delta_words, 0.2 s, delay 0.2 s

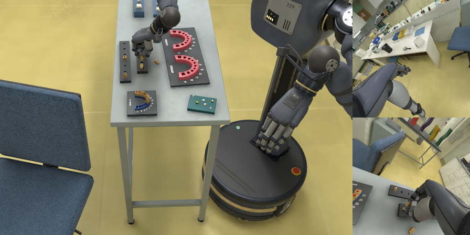R -101 1076 1264, -1 100 0, -97 -1 26, 3, tips 16 33 124, 16 59 125, 7 44 66, -10 41 59, -21 40 54. L 286 844 701, 0 100 0, 73 0 69, 96, tips 15 12 123, 21 -106 124, 4 -106 125, -13 -107 122, -28 -104 102. Base. Camera 1178, 2 75 66, 100 -3 0

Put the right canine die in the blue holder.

R right 12 near 106 tipaway 1 cw 11 tipleft 1 close 3t500503500i500497500m500500502r500500501l500500500 L right 0 tipaway 0 B500500500
